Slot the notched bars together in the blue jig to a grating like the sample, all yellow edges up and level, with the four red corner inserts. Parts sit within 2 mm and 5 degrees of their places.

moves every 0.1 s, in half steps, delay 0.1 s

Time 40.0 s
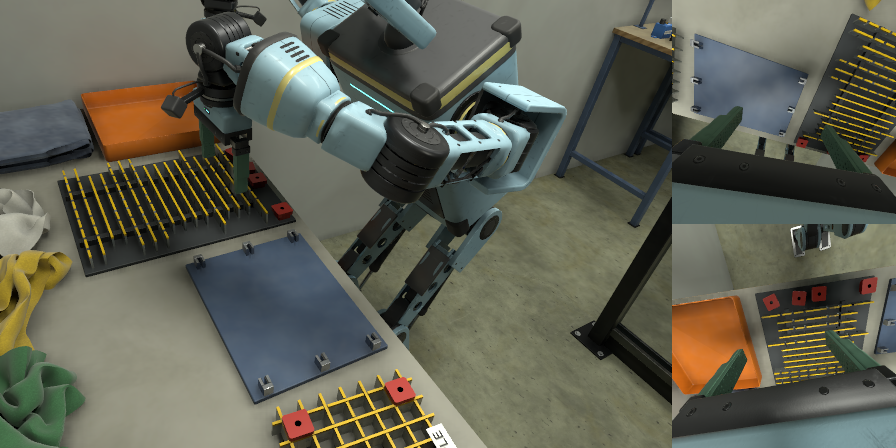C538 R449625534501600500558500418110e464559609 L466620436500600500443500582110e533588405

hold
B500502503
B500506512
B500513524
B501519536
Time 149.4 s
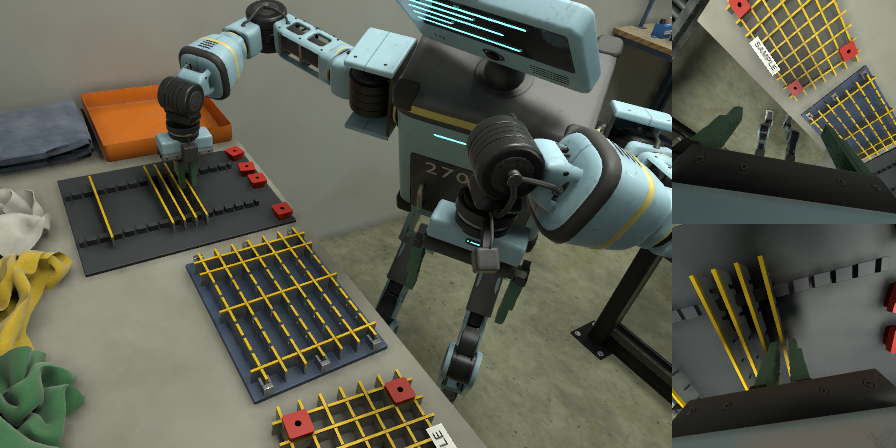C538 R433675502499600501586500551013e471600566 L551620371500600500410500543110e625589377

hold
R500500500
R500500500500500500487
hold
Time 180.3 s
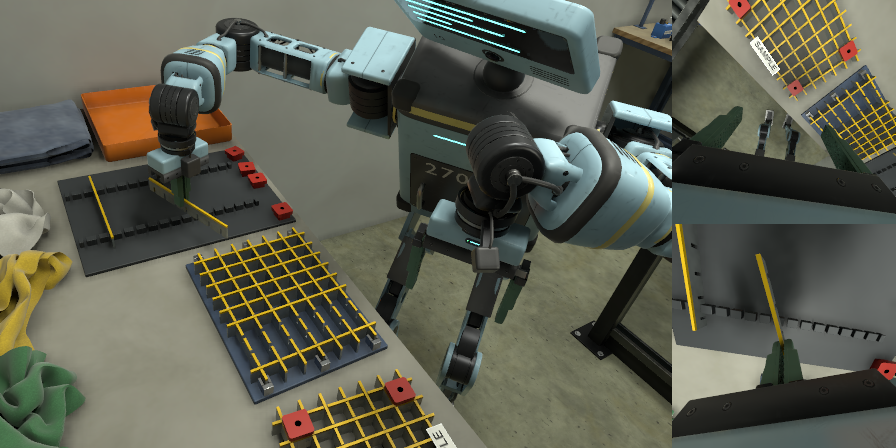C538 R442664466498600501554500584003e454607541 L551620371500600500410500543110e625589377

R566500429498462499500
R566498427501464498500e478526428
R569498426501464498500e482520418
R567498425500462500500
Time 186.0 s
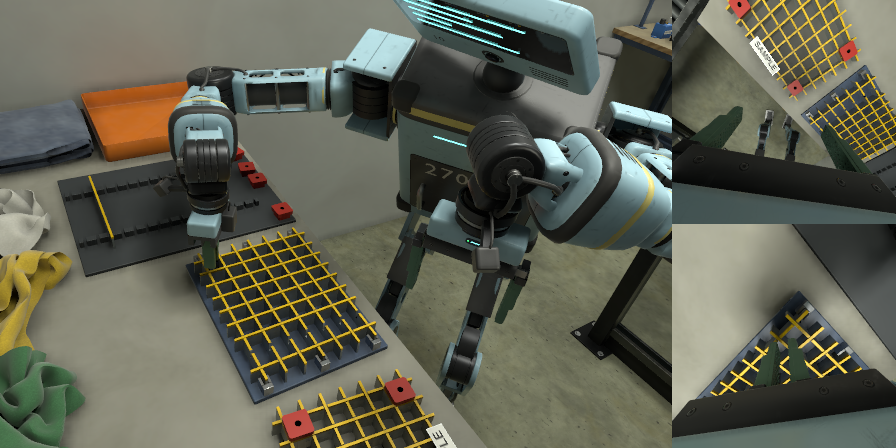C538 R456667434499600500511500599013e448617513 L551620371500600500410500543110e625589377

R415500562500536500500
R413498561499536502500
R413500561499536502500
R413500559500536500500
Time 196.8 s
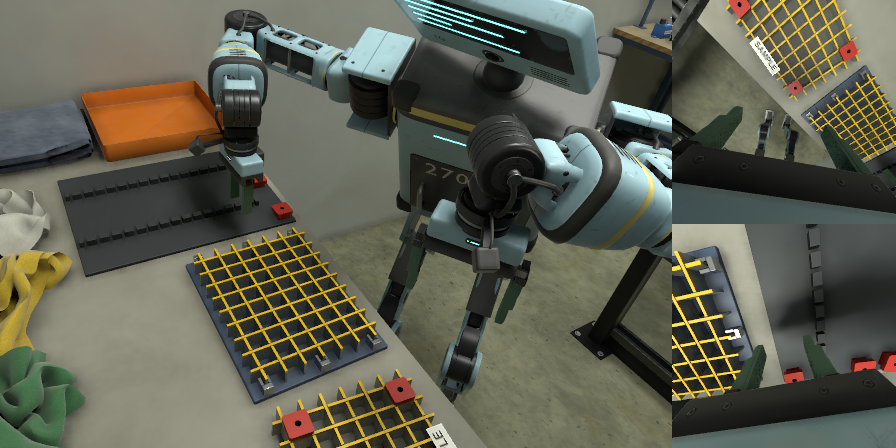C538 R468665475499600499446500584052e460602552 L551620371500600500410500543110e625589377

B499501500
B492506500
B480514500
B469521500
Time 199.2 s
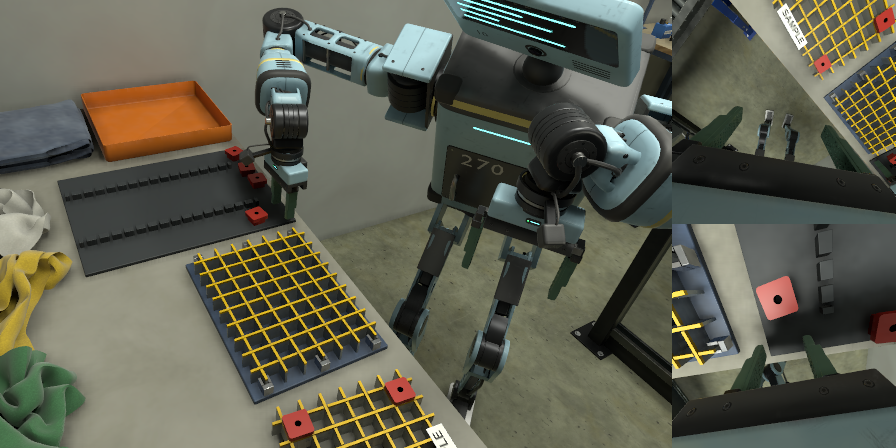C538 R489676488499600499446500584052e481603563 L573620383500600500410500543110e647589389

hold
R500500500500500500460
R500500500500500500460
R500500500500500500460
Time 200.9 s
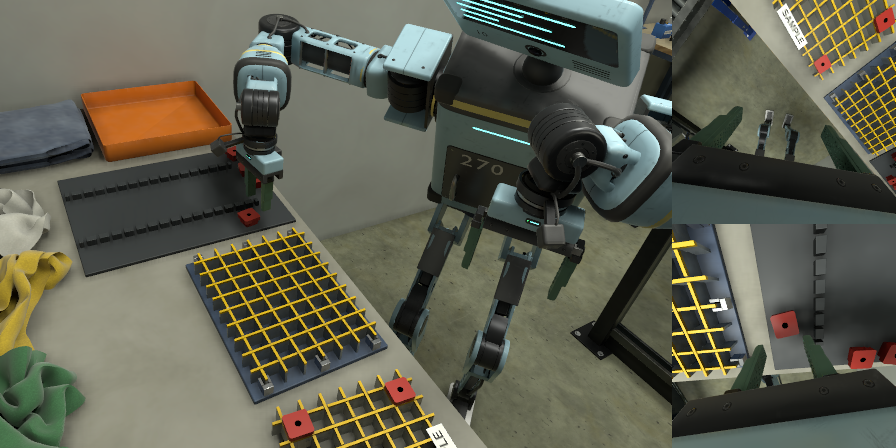C538 R474667480500600499438501578052e478605557 L573620383500600500410500543110e647589389

R482504491
hold
hold
hold
R500518504500498500500
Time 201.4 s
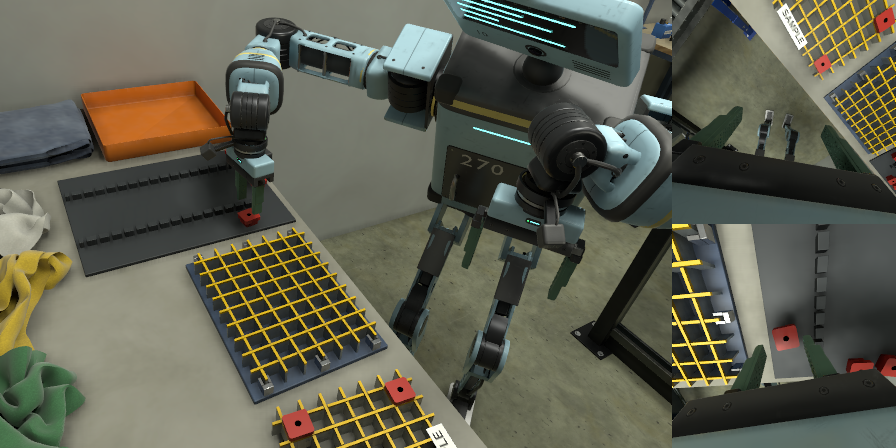C538 R472668478499600499438500578052e477606556 L573620383500600500410500543110e647589389

R500536506
R500538504
R501532503
R500518500
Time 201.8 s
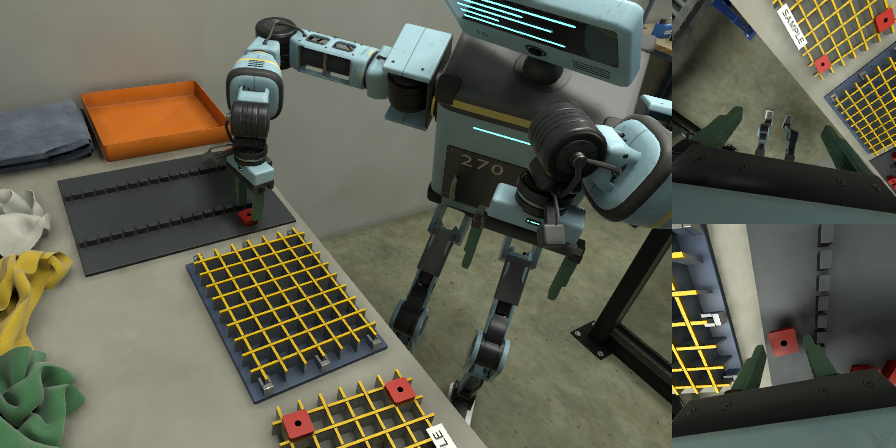C538 R472674479500600499437500578052e477606556 L573620383500600500410500543110e647589389

R500508500
hold
hold
R500500500502500501460
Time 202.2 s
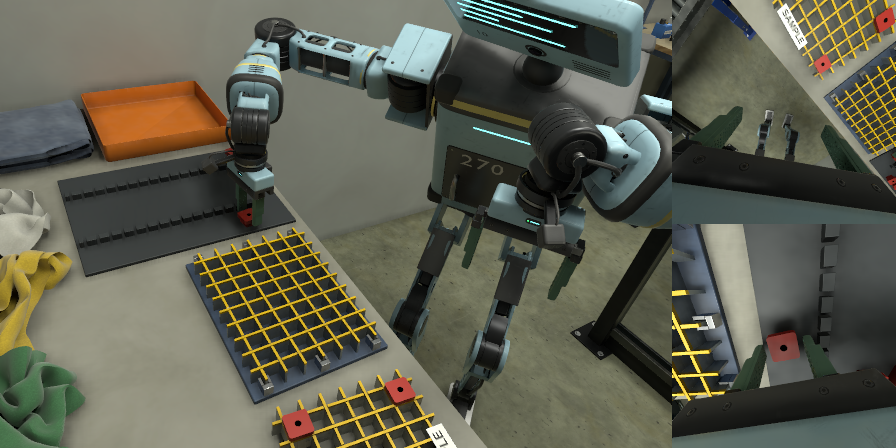C538 R472676479499600499437501578052e477606556 L573620383500600500410500543110e647589389

R500500500502500501460
R501500498500500500460
R500500500500500500490
R500500500500500500490
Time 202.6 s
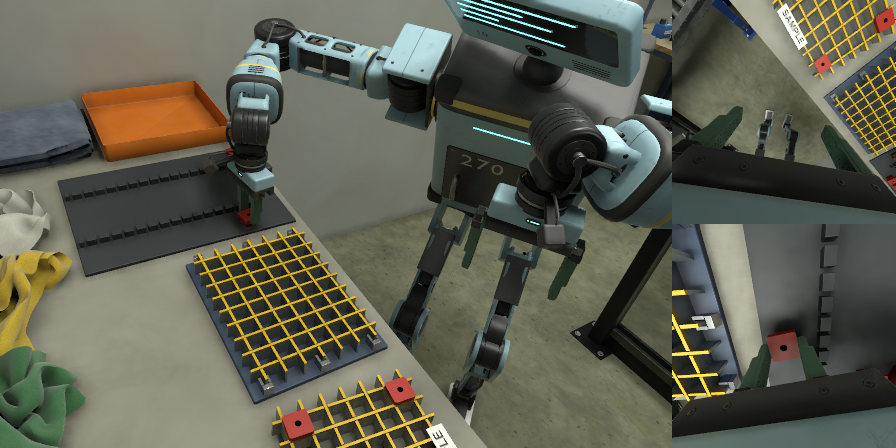C538 R472676479499600500437500578037e477607556 L573620383500600500410500543110e647589389

R500500500500500500490
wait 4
R500474500
R506450496
R527442478500504500500
R551448457500510500500
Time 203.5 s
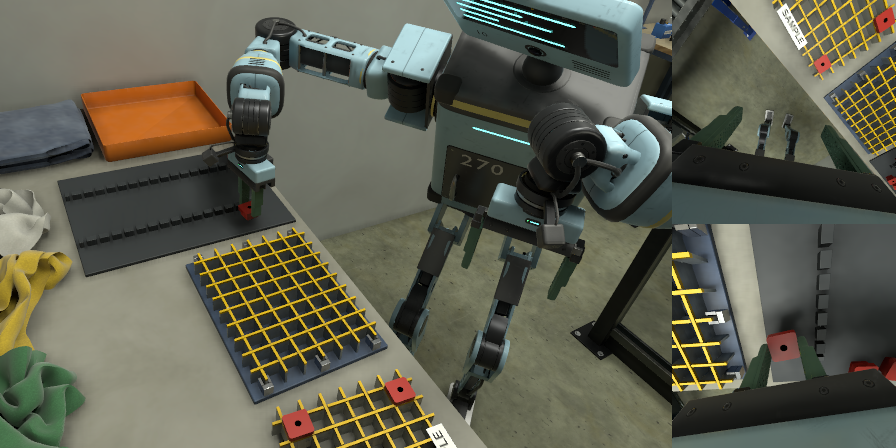C538 R474668478499600499438500578037e476606555 L573620383500600500410500543110e647589389

R566468439500512500500
R575488432500512500500
R574498434500512500500e479528415
R570500439500510500500
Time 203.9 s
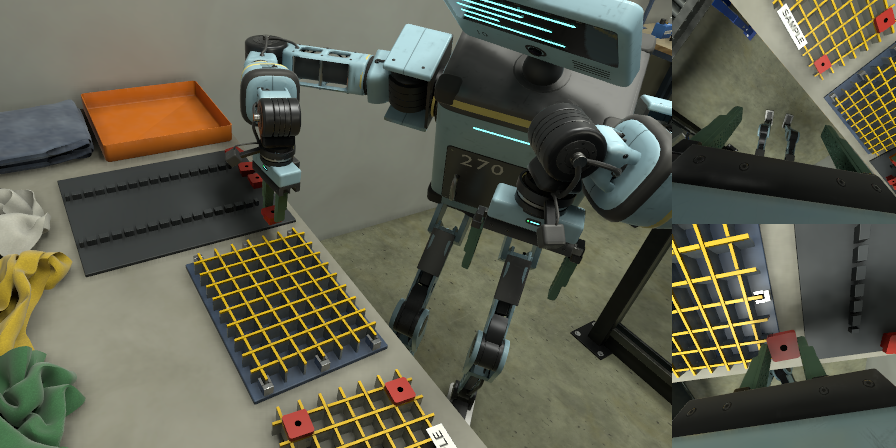C538 R489664464499600500446500584037e471613539 L573620383500600500410500543110e647589389

R554506454498508499500
R531512473
R513506488501502498500
R503502497500502500500
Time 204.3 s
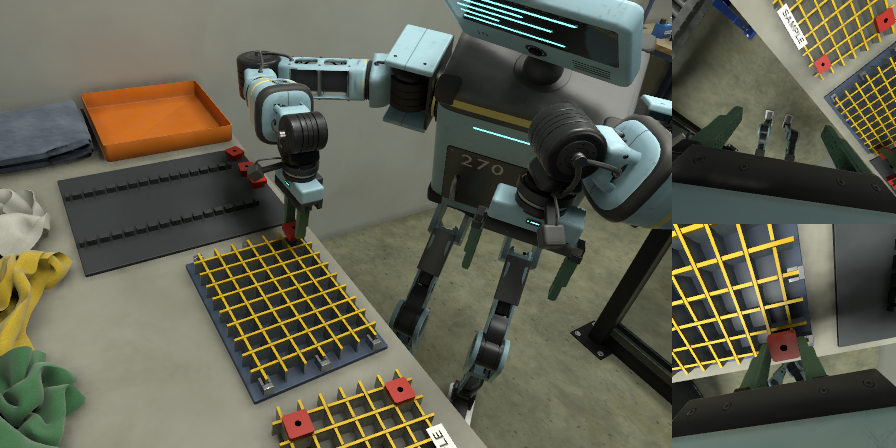C538 R497665457499600499449500586037e470616530 L573620383500600500410500543110e647589389

hold
hold
R500508500
R503520499
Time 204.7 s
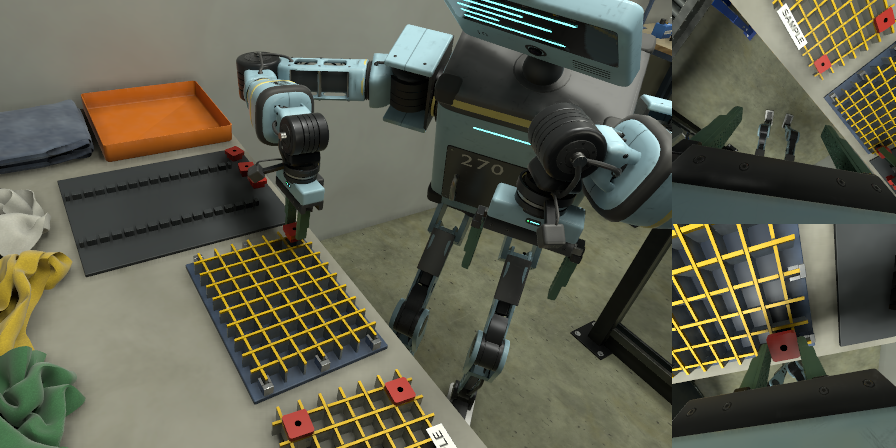C538 R498666457499600499449500586037e470616529 L573620383500600500410500543110e647589389

R503524499501500498500
R500520500
R500516500500500500500
R500512500
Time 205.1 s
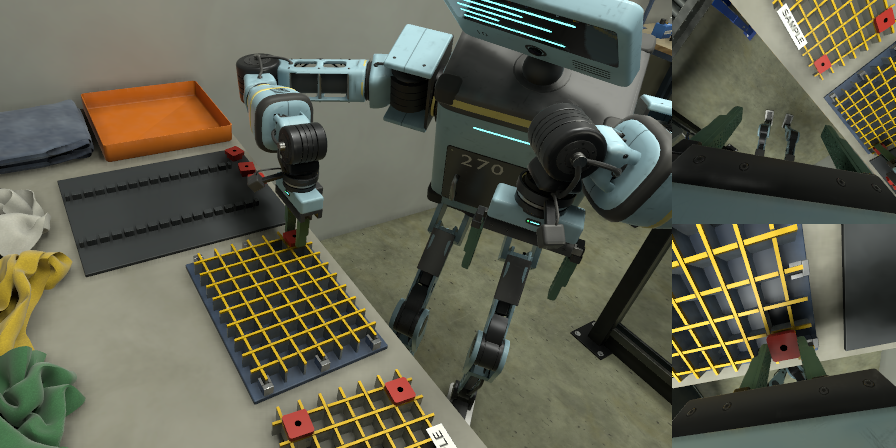C538 R498671457499600499450500586037e470618529 L573620383500600500410500543110e647589389

R502506501
hold
hold
R500500500
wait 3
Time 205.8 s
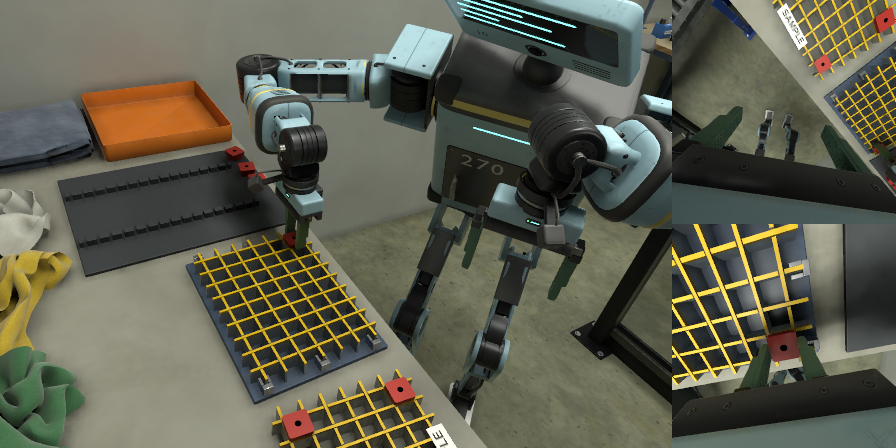C538 R498671457499600499450500586037e470618529 L573620383500600500410500543110e647589389

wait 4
R500500500500500500514
R500500500500500500511
hold
hold
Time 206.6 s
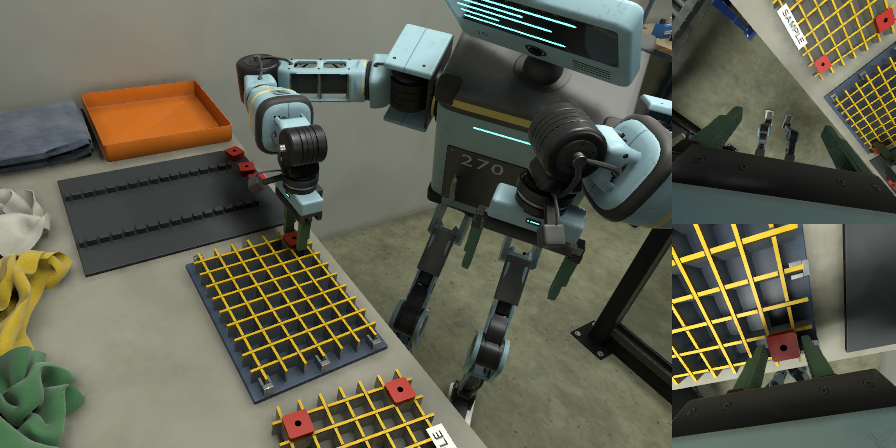C538 R498671457499600499450500586048e470618529 L573620383500600500410500543110e647589389

R500496500
R500478500
R499462504500504500500
R491470522500518500500
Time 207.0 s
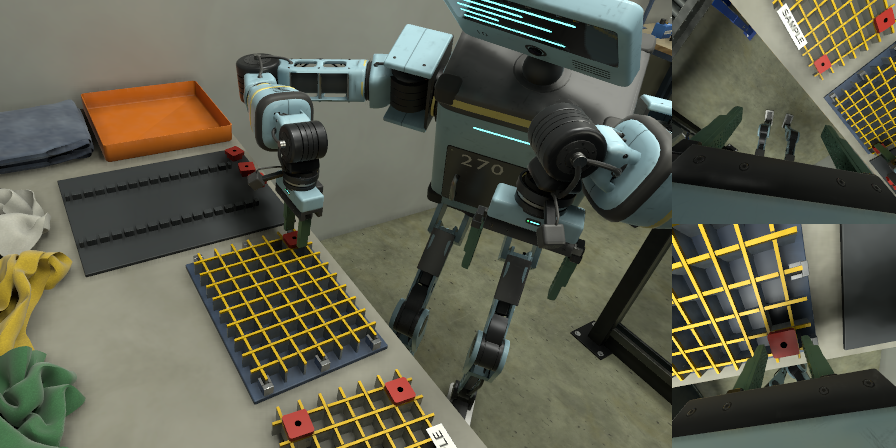C538 R498667457499600499451500587048e470617529 L573620383500600500410500543110e647589389

R483486539500530500504
R478496547500536500500
R480500548500536500500
R480500548500536500500
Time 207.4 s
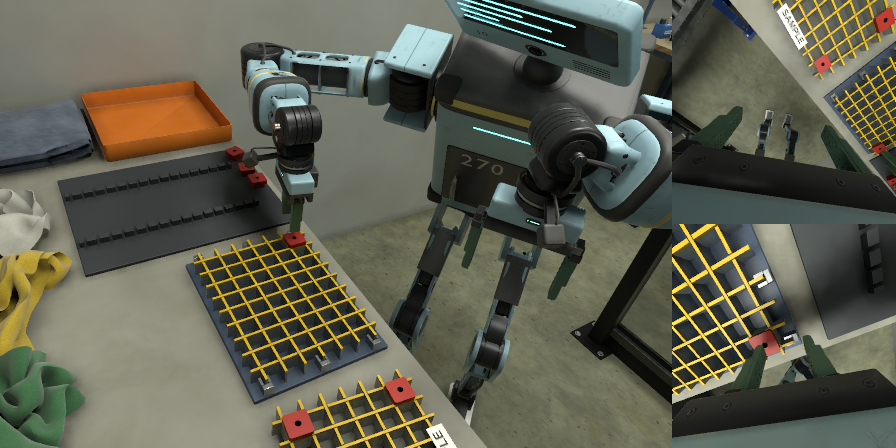C538 R494665466499600499474500596052e472613541 L573620383500600500410500543110e647589389

R480498546500536500500
R478500545500536500500
R478500545501536498500
R480500548501536498500
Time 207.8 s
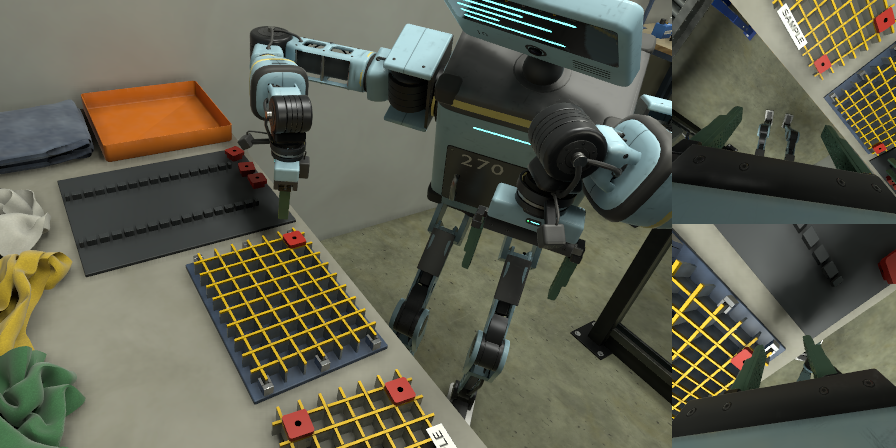C538 R489665476499600500501500600052e475607553 L573620383500600500410500543110e647589389

R480500548500536500500
R480500548500536500500
R480500548500536500500
R480500546500536500500
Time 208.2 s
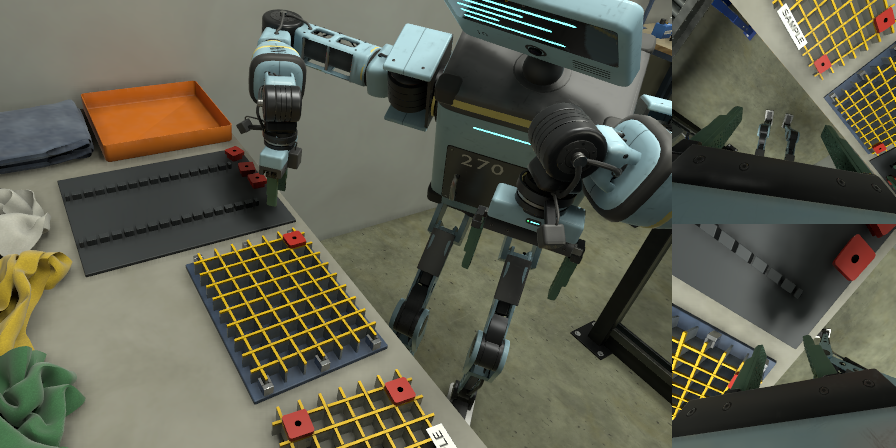C538 R485665487499600500528501596052e481601564 L573620383500600500410500543110e647589389

R478500547500538500500e530482544
R478500547500536500500e531484542
R478500545500536500500e531484537
R480502548502536501500
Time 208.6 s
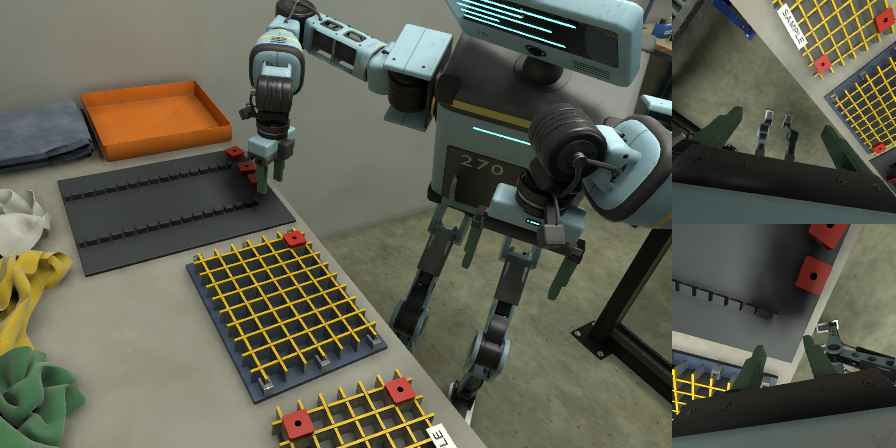C538 R480665496499600500551501586052e486598571 L573620383500600500410500543110e647589389

R480502546501536498500
R480500546501536498500
R480502548500536500500
R478504547500536500500
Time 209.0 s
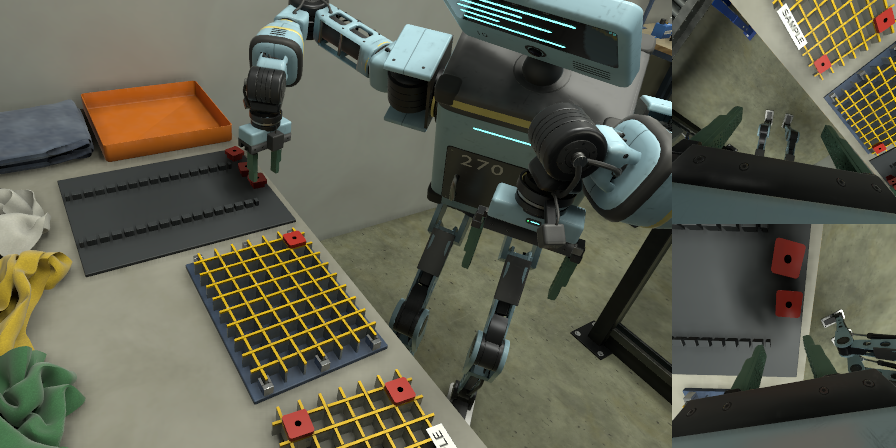C538 R475665508499600501575500566052e495593580 L573620383500600500410500543110e647589389

R481506544500534500500
R485510535500528500500e521496519
R488514525502522501500
R492510514
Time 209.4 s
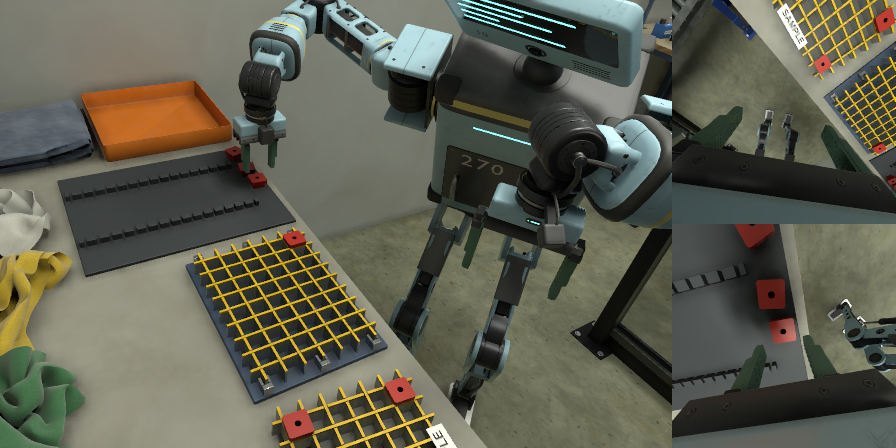C538 R472667516500600501588500547052e500591584 L573620383500600500410500543110e647589389

R499504504500502500500
R500500500
hold
R500504500
R500520500
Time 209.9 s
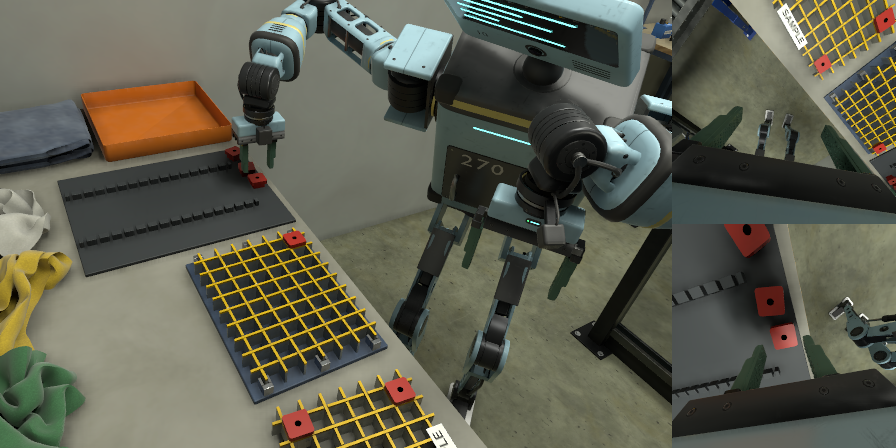C538 R472668516500600501588500547052e500591584 L573620383500600500410500543110e647589389

R501536498
R501536498
R500528500
R500516500
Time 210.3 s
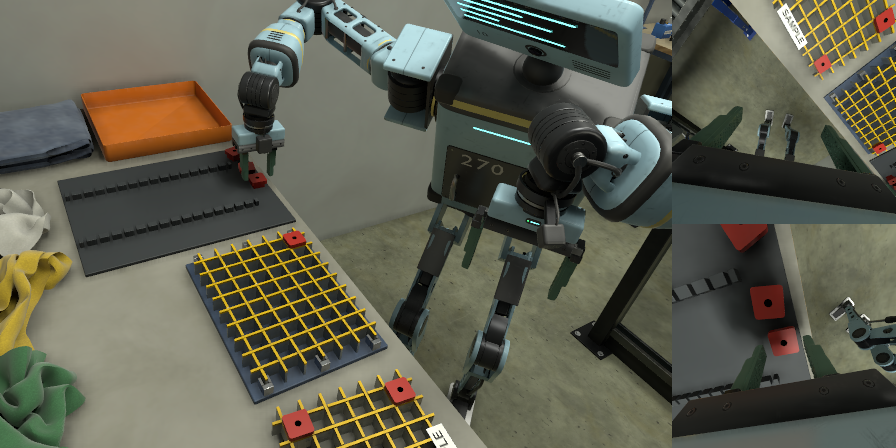C538 R472675516500600501588500547052e498591582 L573620383500600500410500543110e647589389

R500506500
hold
R500500500502502501460
R500500500502502501460
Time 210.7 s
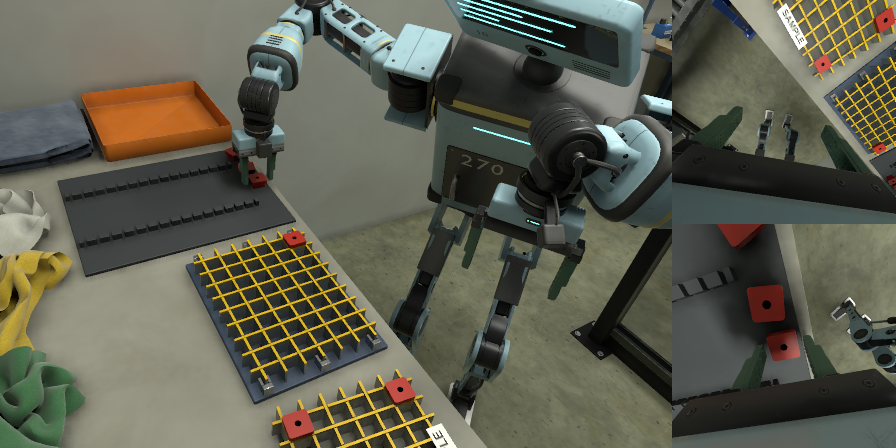C538 R472676516500600501589500547051e498591582 L573620383500600500410500543110e647589389

R500500500500500500460
R500500500500500500490
R500500500500500500490
R500500500500500500490
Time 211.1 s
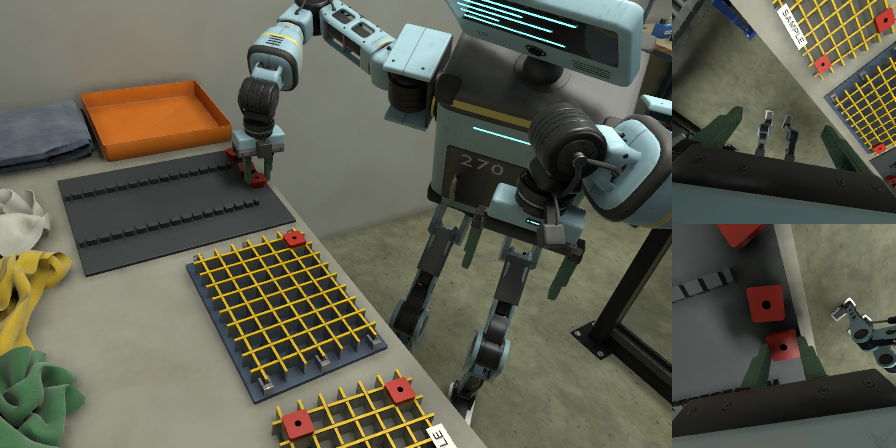C538 R472676516499600502589500546037e498591582 L573620383500600500410500543110e647589389

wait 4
R500474500
R500450494e511500511
R496446464
R490452430500498500500
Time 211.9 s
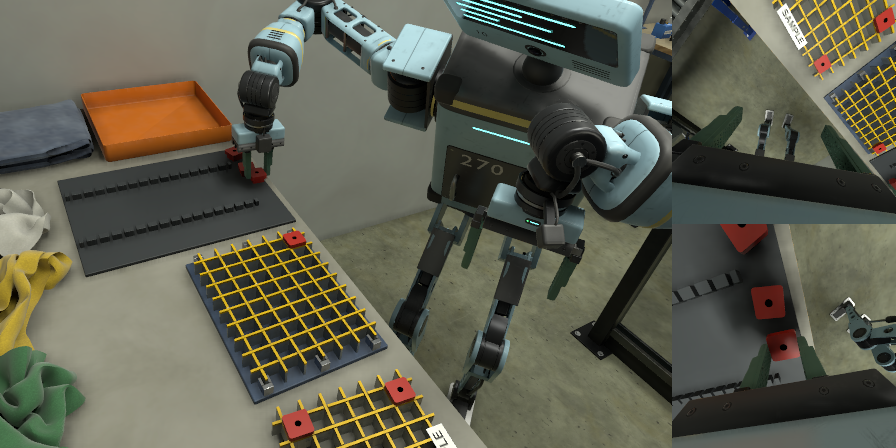C538 R472669515499600502589500546037e498592582 L573620383500600500410500543110e647589389

R487470405
R487486399500498500500
R488494397
R486498396
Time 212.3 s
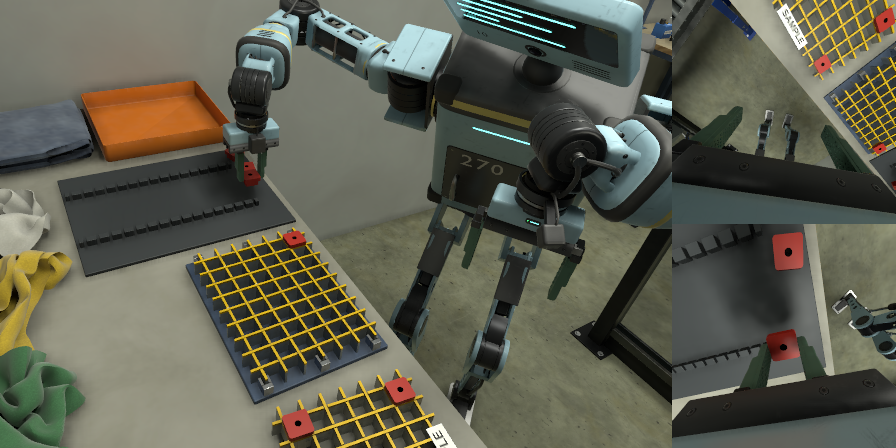C538 R469664494499600502588500547037e483600566 L573620383500600500410500543110e647589389

R486500396499498502500
R487500394500496500500
R487498394
R486498396e474542400
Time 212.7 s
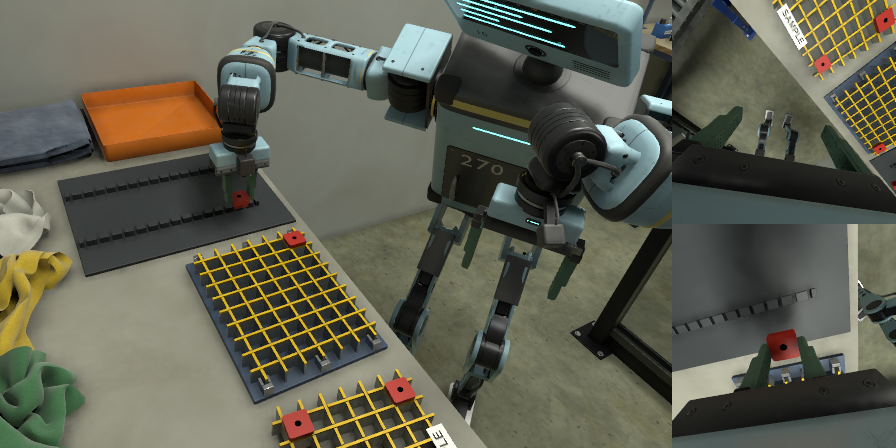C538 R466664471500600502587499549037e473611544 L573620383500600500410500543110e647589389

R487498399499498502500e482528401
R487498399
R487500399
R488502408497498501500
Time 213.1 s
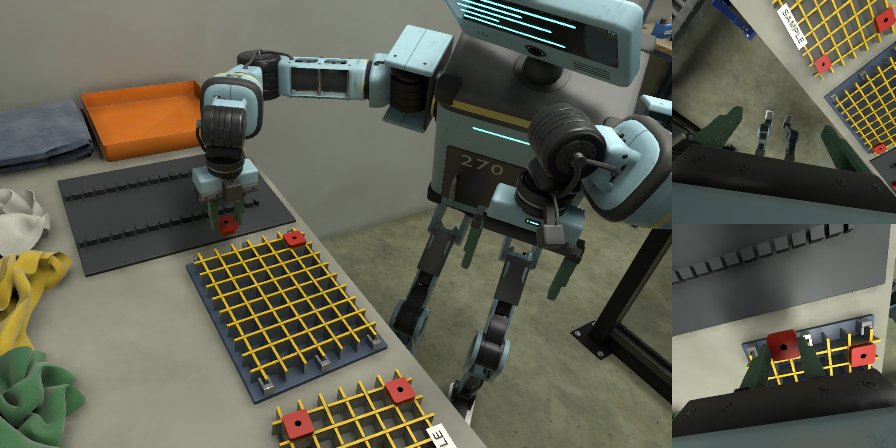C538 R463664449500600502587499550037e470617522 L573620383500600500410500543110e647589389

R491506433
R495508457
R496506481
R498502495500500500500
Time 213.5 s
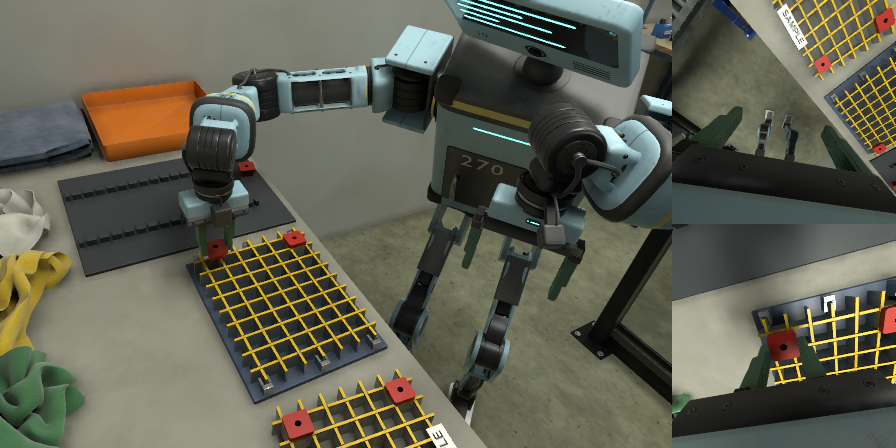C538 R461665435499600501586500550037e471620511 L573620383500600500410500543110e647589389

hold
hold
R499502497
R498506495
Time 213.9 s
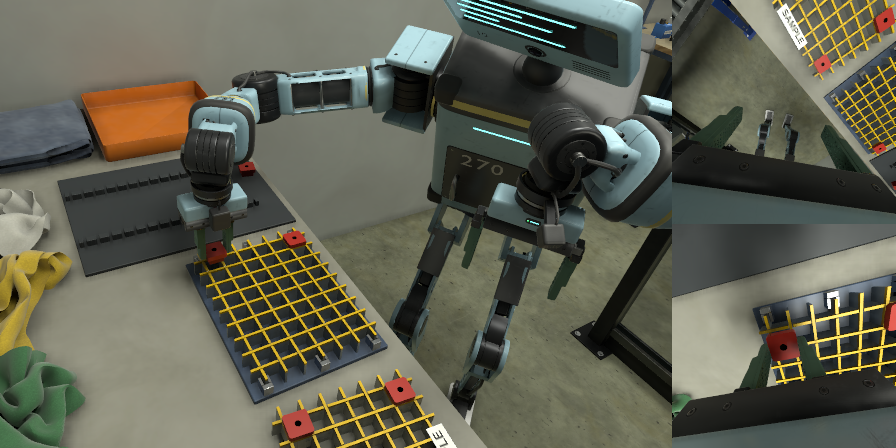C538 R461665435499600501586500550037e471620511 L573620383500600500410500543110e647589389

R500512496
R498516499
R500518500
R500518500
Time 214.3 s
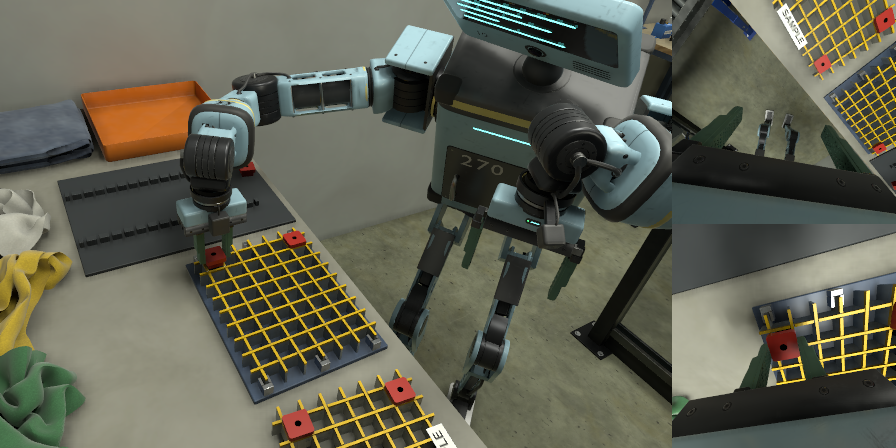C538 R461669434499600501586500550037e471621510 L573620383500600500410500543110e647589389

R500516500
R500514500
hold
R500504500
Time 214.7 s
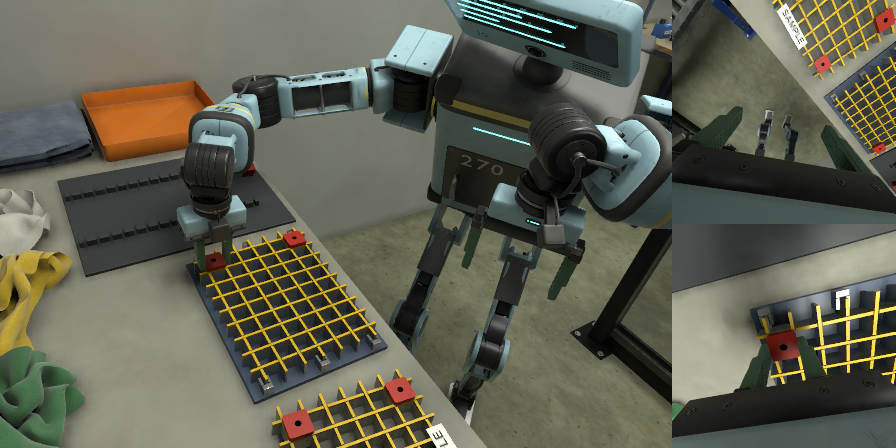C538 R461672434499600501586500550037e471622510 L573620383500600500410500543110e647589389

hold
hold
R500500500
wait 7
R500500500500500500514
R500500500500500500511
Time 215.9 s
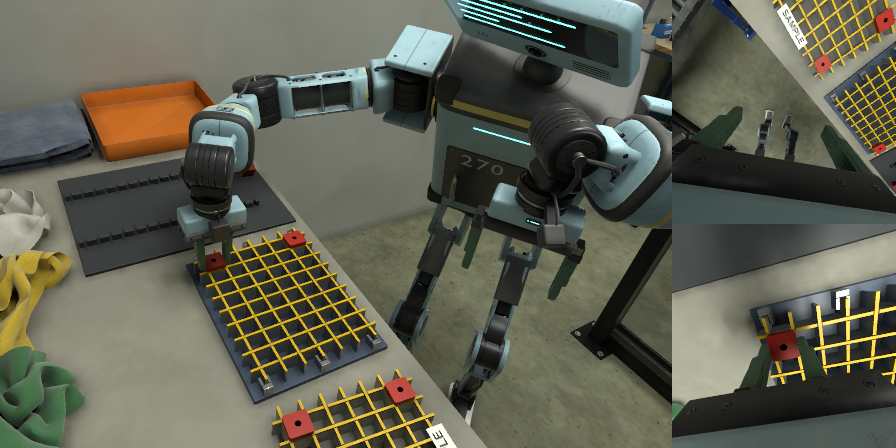C538 R461672435499600501586500550043e471622510 L573620383500600500410500543110e647589389

hold
hold
R500494500
R499476502
R499462513
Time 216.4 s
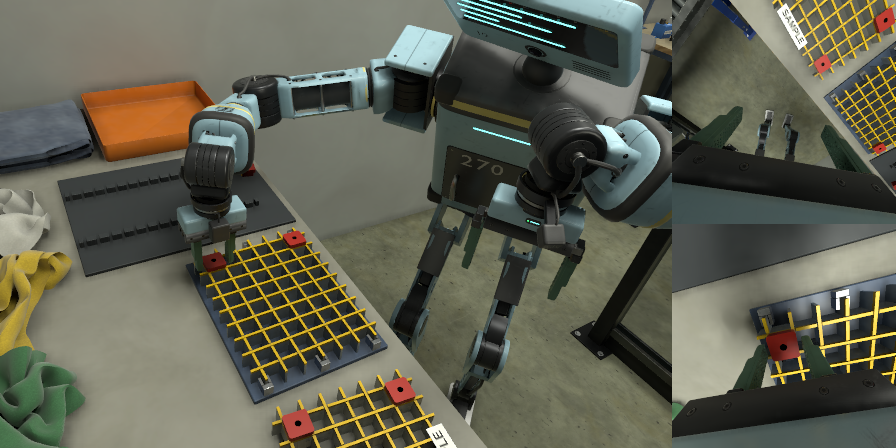C538 R461670435499600501586500550048e471621510 L573620383500600500410500543110e647589389

R502470550500502500500
R504488585500506500504
R503496604500506500500
R503500604500506500500
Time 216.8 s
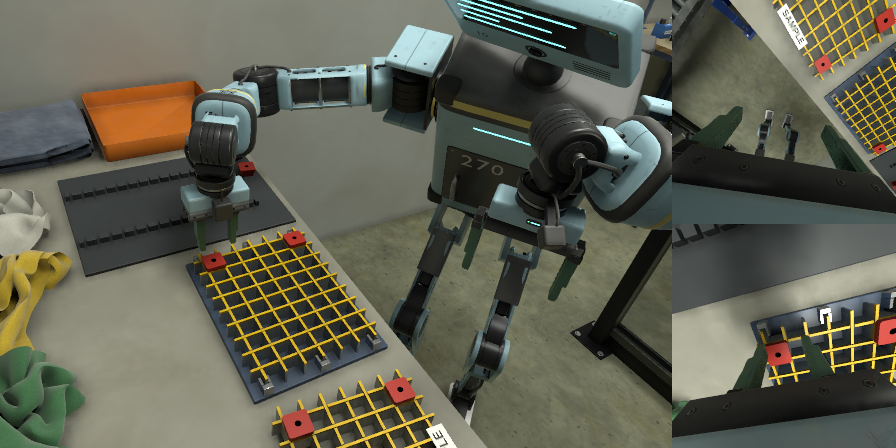C538 R461665447499600501588501548052e470618526 L573620383500600500410500543110e647589389

R503500604501506498500
R503500604501506498500
R503500604500506500500
R503500604500506500500
